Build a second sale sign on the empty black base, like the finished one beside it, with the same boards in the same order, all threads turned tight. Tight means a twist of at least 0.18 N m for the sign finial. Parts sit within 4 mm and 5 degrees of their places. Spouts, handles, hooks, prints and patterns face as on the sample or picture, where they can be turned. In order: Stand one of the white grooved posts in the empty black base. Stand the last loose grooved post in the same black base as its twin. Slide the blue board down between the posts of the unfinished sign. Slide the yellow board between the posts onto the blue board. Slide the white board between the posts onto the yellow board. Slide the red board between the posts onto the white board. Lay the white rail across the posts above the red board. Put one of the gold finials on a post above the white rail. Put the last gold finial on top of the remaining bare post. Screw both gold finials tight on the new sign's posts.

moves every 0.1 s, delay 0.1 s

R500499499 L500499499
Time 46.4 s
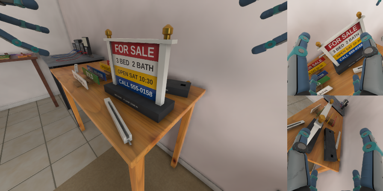C529 R557487307444537574581504559126t500427623i572500623m500572623r428500623e615529241 L441490322581521555559476423126t500573623i573500623m500427623r427500623e381528243 E507530

R500497499 L500497499
R500492499e502493499 L500492499e496491498
R500487500e503486497 L500486499e494482496
R500482499e503480496 L500482499e494477496
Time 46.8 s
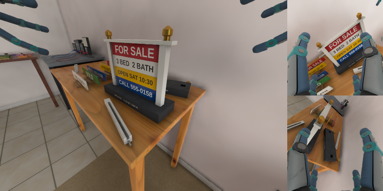C530 R557487307444537574581504559126t500427623i572500623m500572623r428500623e616528241 L441489322581521555559476423126t500573623i573500623m500427623r427500623e379527242 E507530

R500477499e503477498 L500478499e494474497
R500473499e504473501 L500473500e493471499
R500472499e504473502 L500472500e494472500
R500476499e502477500 L500476499e496475499
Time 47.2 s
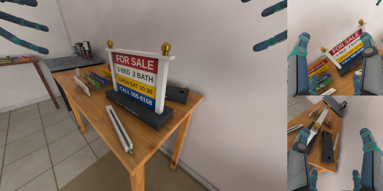C529 R557486307444537574581505559126t500427623i572500623m500572623r428500623e617528242 L442488322581521555559476423126t500573623i573500623m500427623r427500623e377526242 E507530

R500480500e501480497 L500480499e498478497
R500480500e501480497 L499480499e498478497
R500478499e501479498 L499478500e498477498
R500477499e501478498 L500477500e498477499
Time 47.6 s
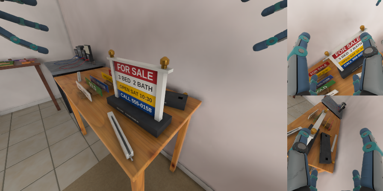C529 R557486307444537574581505559126t500427623i572500623m500572623r428500623e618526241 L441488322581521555559476423126t500573623i573500623m500427623r427500623e375523241 E507530

R500477500e501478498 L500477499e498477499
R500478500e501478498 L500478499e498477498
R500478499e501479498 L500479499e498477498
R500479499e501479497 L500479499e498478498
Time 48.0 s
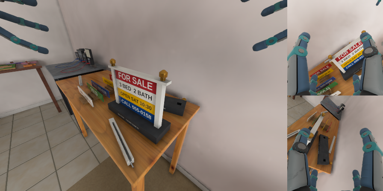C529 R557486307444537574581505559126t500427623i572500623m500572623r428500623e619525241 L441488322581521555559476423126t500573623i573500623m500427623r427500623e374522241 E507530

R500479499e502479498 L500478499e498477499
R500479500e502479499 L500478500e497477499
R500479500e501480499 L500480500e498478499
R500479499e501479498 L500479499e498478498
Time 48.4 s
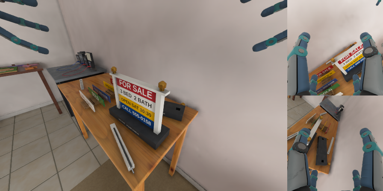C529 R557486308444537574581505559126t500427623i572500623m500572623r428500623e619526241 L441488323581521555559476423126t500573623i573500623m500427623r427500623e374522241 E507530

R500480499e502480497 L500480499e498477497
R500483499e501482494 L500483499e498479496
R500488499e501487494 L500489499e499484496
Re501493497 L500494500e498492497
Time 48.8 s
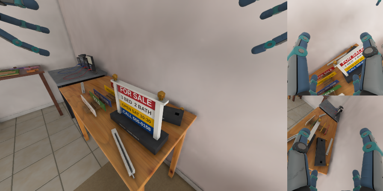C529 R557488307444537574581505559126t500427623i572500623m500572623r428500623e620526239 L441490322581521555559476423126t500573623i573500623m500427623r427500623e373521239 E507530

L500498500
hold
hold
hold
hold
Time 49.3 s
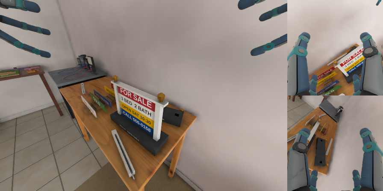C529 R557488307444537574581505559126t500427623i572500623m500572623r428500623e620525239 L441490323581521555559476423126t500573623i573500623m500427623r427500623e372520239 E507530

Li503500499r497500499
Li511500495r489500495
Li514500492r486500492
Li517500489r483500489
Li513500490r487500490
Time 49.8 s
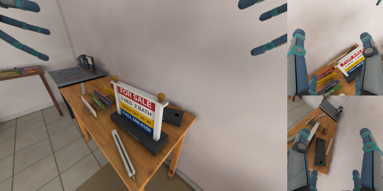C529 R557488307444537574581505559126t500427623i572500623m500572623r428500623e620525239 L441490323581521555559476423126t500573623i584500618m500427623r416500618e372520239 E507530

Li510500492r490500492
hold
Li503500498r497500498
L500498499t500497500m500504500
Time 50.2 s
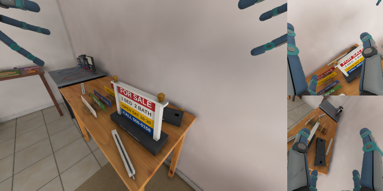C529 R557488307444537574581505559126t500427623i572500623m500572623r428500623e620525239 L441490323581521555559476423126t500573623i596500609m500427623r404500609e372520239 E507530

R502500500501500498500 L503495498498500500500t500488500m500512500
R505502500501500495500 L509491496496499501500t500488500m500512500
R509505499502499491500 L520485493492498502500t500490500m500511500
R513507499502498487500 L530479491488497503500t500493500m500511500
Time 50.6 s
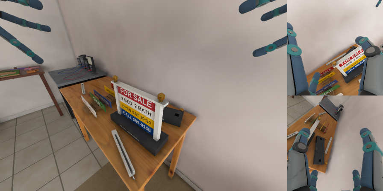C529 R558489308446539575581500559126t500427623i572500623m500572623r428500623e621525238 L444488322580524555560473424109t500561624i597500608m500439624r403500608e371518241 E507530

R516508499502497483500 L540477491486495504500t500495500m500511500
R517509498503497481500 L546479491484494504500t500495500m500511500
R517509497503497481500 L549484491484493504500t500494500m500511500e518467557
R517509497502496481500 L551490491484493504500t500493500m500511500e531473560
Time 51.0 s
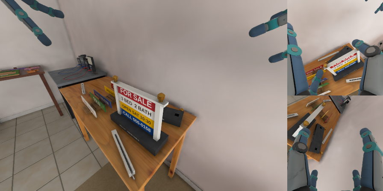C530 R565493307454548575576477561126t500427623i572500623m500572623r428500623e628520235 L462480318574540554567462436089t500554624i596500608m500452623r404500608e370503257 E507530

R518508497501495481500 L551499490484492504500t500492500m500512500e540479557
R518508496501495482500 L550509490484492504500t500492500m500512500
R518508495501495482500 L545520489484491504500t500492500m500512500
R517507494500495481500 L539529488485491504500t500491500m500508500
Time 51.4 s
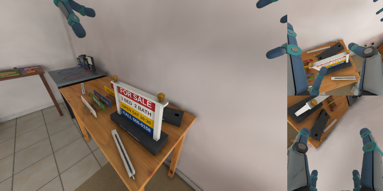C530 R573498306464558573562456565126t500427623i572500623m500572623r428500623e634513231 L483483314565557550576453455065t500544624i596500608m500465624r404500608e386494281 E507530

R517507494500494481500 L531536488485490504500t500488499m500506499
R517507494499494482500 L524542488485490505500t500487499m500504499
R518507494498494482500 L518546487486490505500t500497499m500506498
R517506494498493482500 L512548488487489505500t500488496i498500502m500522492r502500502
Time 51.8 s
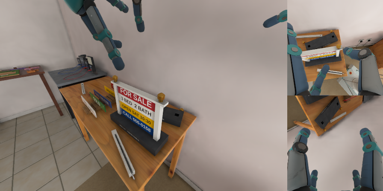C530 R581502304476567570541442570126t500427623i572500623m500572623r428500623e640506227 L496500310554572545584451478044t500530623i596500608m500473623r404500608e403497291 E507530

R517506493498492482500 L507549488487488506500t500496500i499500500m500500501r501500500
R518506493498493483500 L505549488487488506500t500489497i499500501m500511496r501500501
R518506493497493483500 L503549489488488506500t500501502i502500498m500490503r498500498
R518506493496492483500 L500549489489488506500
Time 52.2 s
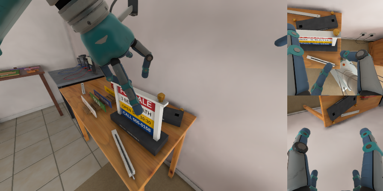C529 R589505301487574566517436575126t500427623i572500623m500572623r428500623e644499223 L499523305540584538590456503024t500522621i594500611m500484620r406500611e411507289 E507530

R517506494496491483500 L497550489489488507500m500491503
R517506494496491483500 L496550489489487507500e509526485
R518506494495492483500 L496549490490487507500e508525484
R519506494494492484500 L495549490491487507500e507521485
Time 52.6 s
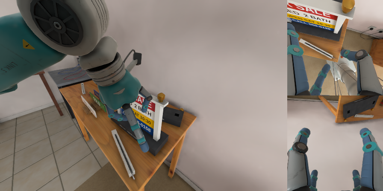C529 R598509298500581559488441580126t500427623i572500623m500572623r428500623e648490219 L497548300522593528591470529037t500525623i595500610m500475623r405500610e416520283 E507530

R518506494494491484500 L494550490492488507500e503511492
R518506495493491484500 L493550490493489507500e502509493
R518506496493491485500 L492550492494491506500
R518506496493490485500 L493549492495493504500
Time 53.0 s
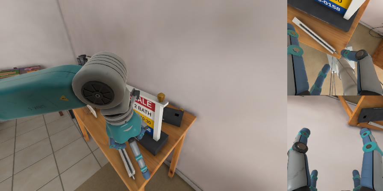C529 R606512297511584553467453582126t500427623i572500623m500572623r428500623e649486218 L494568296510597521587482545037t500525623i595500610m500475623r405500610e417524280 E507530

R518507495492490485500 L493546493497495502500
R518507496491491486500 L495540494
R517507497491491487500 L497530496
R515506497492492489500 L498519498
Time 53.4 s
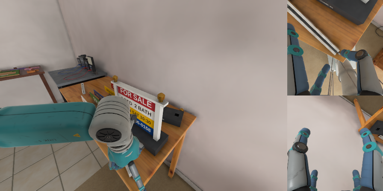C529 R614516295522587545447472580126t500427623i572500623m500572623r428500623e650481217 L492587294506598517585486551037t500525623i595500610m500475623r405500610e417530273 E507530

R511504498494494492500 L499508499
R507502498496496494500
hold
R501499499
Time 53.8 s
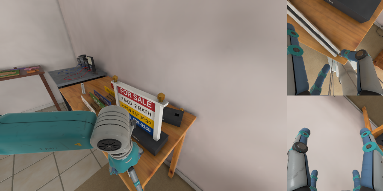C529 R618518294529587540438485577126t500427623i572500623m500572623r428500623e650479218 L492591294506598518585486551037t500525623i595500610m500475623r405500610e417531272 E507530

hold
hold
L500499500
hold
hold
R499498499
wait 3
L500504501500499501500
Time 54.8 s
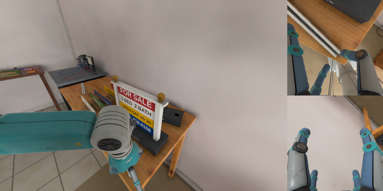C529 R618518294529587540438485577126t500427623i572500623m500572623r428500623e650479218 L492591294506598518585486551037t500525623i595500610m500475623r405500610e417531272 E507530

L500511503
L501518504
L501522504500499500500
L501519502
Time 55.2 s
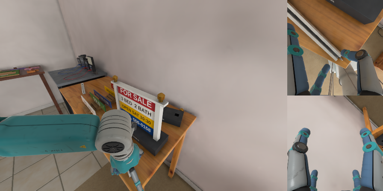C529 R618518294529587540438485577126t500427623i572500623m500572623r428500623e650479218 L492597295505598518585487552037t500525623i595500610m500475623r405500610e420533270 E507530

L500513500
L500508499
L500505500
L500502500
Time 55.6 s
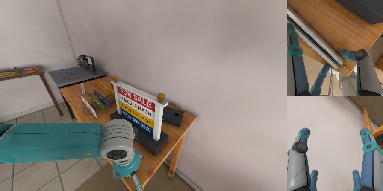C529 R618518294529587540438485577126t500427623i572500623m500572623r428500623e650479218 L492603296505598518584487552037t500525623i595500610m500475623r405500610e421534269 E507530

hold
L500499499
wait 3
L500498499
hold
hold
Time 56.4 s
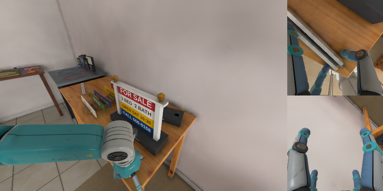C529 R618518294529587540438485577126t500427623i572500623m500572623r428500623e650479218 L492603296505598518584486552037t500525623i595500610m500475623r405500610e421534269 E507530

hold
Lt500495500i501500499m500505500r499500499
hold
Lt500495500m500505500
Lt500495500i502500498m500505500r498500498
Lt500495500m500505500
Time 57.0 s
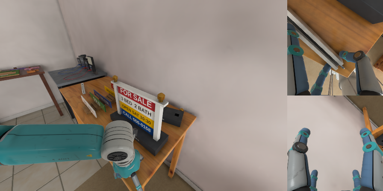C529 R618518294529587540438485577126t500427623i572500623m500572623r428500623e650479218 L492603296505598518584487552028t500520623i594500610m500479623r406500610e421534269 E507530

Lt500495500m500505500
L500498499t500495500m500505500
Lt500498499i502500498m500504498r498500498
Lt500497498i499500500m500506497r501500500
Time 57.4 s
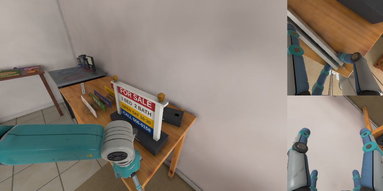C529 R618518294529587540438485577126t500427623i572500623m500572623r428500623e650479218 L492603296505598518584486552020t500516624i594500611m500482624r406500611e421534269 E507530

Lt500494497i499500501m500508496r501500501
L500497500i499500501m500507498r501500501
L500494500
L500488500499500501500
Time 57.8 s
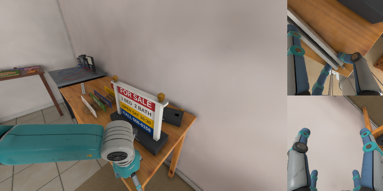C529 R618518294529587540438485577126t500427623i572500623m500572623r428500623e650479218 L492603296505598518584487552019t500515623i592500613m500483624r408500613e421534269 E507530

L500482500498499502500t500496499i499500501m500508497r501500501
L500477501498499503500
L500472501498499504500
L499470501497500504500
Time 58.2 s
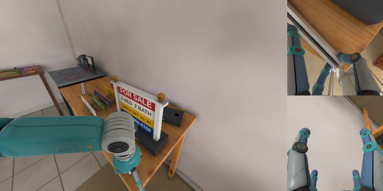C529 R618518294529587540438485577126t500427623i572500623m500572623r428500623e650479218 L492596296502599516584490553019t500515624i591500613m500483624r409500613e421532272 E507530

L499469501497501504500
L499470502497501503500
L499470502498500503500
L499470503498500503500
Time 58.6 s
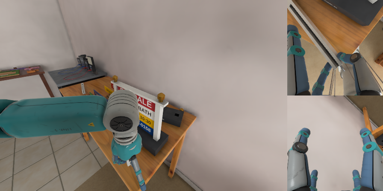C529 R618518294529587540438485577126t500427623i572500623m500572623r428500623e650479218 L491584296497599511585497553019t500516624i591500613m500483624r409500613e422528277 E507530

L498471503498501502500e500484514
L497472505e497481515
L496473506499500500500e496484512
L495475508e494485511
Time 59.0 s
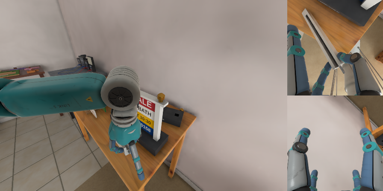C529 R618518294529587540438485577126t500427623i572500623m500572623r428500623e650479218 L491572298494599509585500553019t500516624i591500613m500483624r409500613e422521283 E507530

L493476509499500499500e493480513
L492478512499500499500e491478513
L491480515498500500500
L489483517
